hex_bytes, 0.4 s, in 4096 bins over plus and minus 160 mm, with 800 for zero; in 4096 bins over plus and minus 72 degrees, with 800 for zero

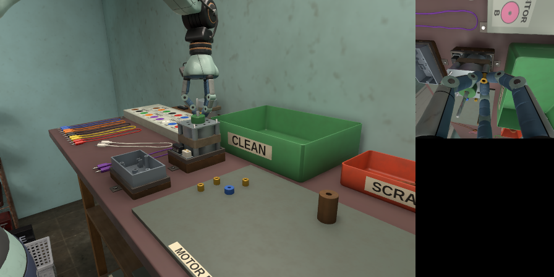R -25 179 774, -3 98 -18, 99 5 11, 8, tips 0 -13 147, 9 6 145, -10 6 146. Base. Camera 300, -1 31 95, 100 5 0

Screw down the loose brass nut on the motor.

7F07F5802801800D9AFFF800800800800800800800800800800800800
